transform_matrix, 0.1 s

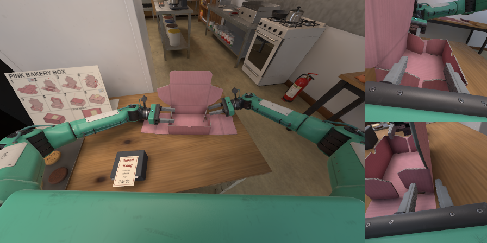R 637 -158 48, -3 94 -34, 100 4 2, 35. L 568 64 79, 3 -99 -10, -100 -3 1, 69. Base. Camera 128 1 574, 62 1 -78, 2 -100 0
right matrix: -0.031 0.999 -0.032 0.637 0.344 0.040 0.938 -0.158 0.939 0.018 -0.344 0.048; gripper: 0.035
left matrix: 0.011 -0.999 0.032 0.568 -0.100 -0.032 -0.994 0.064 0.995 0.008 -0.100 0.079; gripper: 0.069
base: 0.000 0.000 0.000

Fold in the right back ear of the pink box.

right matrix: -0.204 0.970 -0.131 0.631 0.431 0.210 0.878 -0.190 0.879 0.122 -0.461 0.051; gripper: 0.031
left matrix: -0.002 -0.999 0.033 0.568 -0.112 -0.033 -0.993 0.065 0.994 -0.006 -0.112 0.068
